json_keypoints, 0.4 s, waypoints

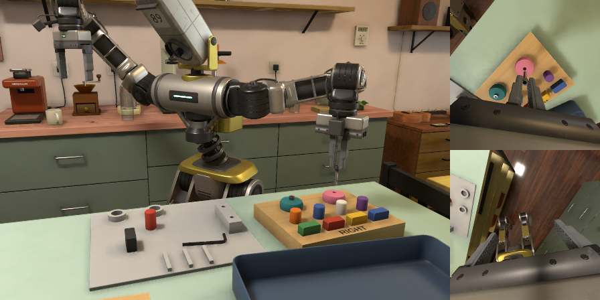R 358 -186 324, 0 0 -100, 0 -100 0, 110. L 130 508 135, 1 0 -100, 2 100 0, 12. Base. Camera 1003 766 408, -80 -54 -27, -56 83 1
{"right": {"points": [358.1, -185.9, 443.6, 358.1, -120.7, 323.7, 358.1, -250.7, 323.5]}, "left": {"points": [129.1, 507.8, 254.6, 130.5, 523.4, 134.6, 129.8, 491.7, 134.7]}, "base": [0.0, 0.0, 0.000]}

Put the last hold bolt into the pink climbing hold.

{"right": {"points": [358.5, -185.7, 443.4, 358.5, -120.5, 323.5, 358.4, -250.5, 323.4]}, "left": {"points": [128.7, 508.4, 245.1, 129.6, 518.4, 125.1, 129.1, 498.1, 125.2]}}
